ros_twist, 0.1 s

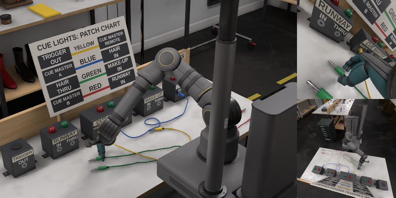R 440 232 19, -1 5 -100, 90 -43 -3, 26, tips 13 20 105, 18 58 105, 3 59 105. Base. Camera -758 1016 1120, 65 -56 -51, -65 -76 0

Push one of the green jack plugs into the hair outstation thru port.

twist: {linear: {x: -0.003, y: -0.001, z: -0.007}, angular: {x: 0.00, y: 0.00, z: 0.00}}
gripper: {position: 0.026}
thumb: {thumb_x: 0.000, thumb_y: 0.000, thumb_z: 0.000}
index: {index_x: 0.000, index_y: 0.000, index_z: 0.000}
middle: {middle_x: 0.000, middle_y: 0.000, middle_z: 0.000}
cmd_vel: {linear: {x: 0.000, y: 0.000}, angular: {z: 0.00}}
